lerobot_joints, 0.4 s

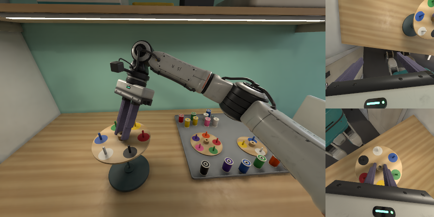R joints 94 17 -72 67 -68 99 -64, 490 -9 201, -23 41 -88, 86 50 0, 25. L joints 145 53 -112 104 -53 105 -131, 370 269 297, 0 0 -100, 0 -100 0, 128. Torso joints 279. Base. Head -20 30. Camera 155 -31 473, 82 -29 -50, -34 -94 0
{"right_j1.pos": 94.2, "right_j2.pos": 17.4, "right_j3.pos": -71.8, "right_j4.pos": 66.7, "right_j5.pos": -67.5, "right_j6.pos": 98.5, "right_j7.pos": -64.4, "right_grip.pos": 20, "left_j1.pos": 145.4, "left_j2.pos": 52.7, "left_j3.pos": -112.3, "left_j4.pos": 103.7, "left_j5.pos": -53.3, "left_j6.pos": 105.1, "left_j7.pos": -130.5, "left_grip.pos": 100, "t1.pos": 279.0, "forward.pos": 0.0, "left.pos": 0.0, "turn_left.pos": 0.0, "pan.pos": -19.8, "tilt.pos": 30.0}

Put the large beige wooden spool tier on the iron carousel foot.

{"right_j1.pos": 86.8, "right_j2.pos": 19.7, "right_j3.pos": -74.3, "right_j4.pos": 71.4, "right_j5.pos": -71.6, "right_j6.pos": 92.1, "right_j7.pos": -66.4, "right_grip.pos": 12, "left_j1.pos": 145.4, "left_j2.pos": 52.7, "left_j3.pos": -112.3, "left_j4.pos": 103.7, "left_j5.pos": -53.3, "left_j6.pos": 105.1, "left_j7.pos": -130.5, "left_grip.pos": 100, "t1.pos": 278.9, "forward.pos": 0.0, "left.pos": 0.0, "turn_left.pos": 0.0, "pan.pos": -19.7, "tilt.pos": 30.1}
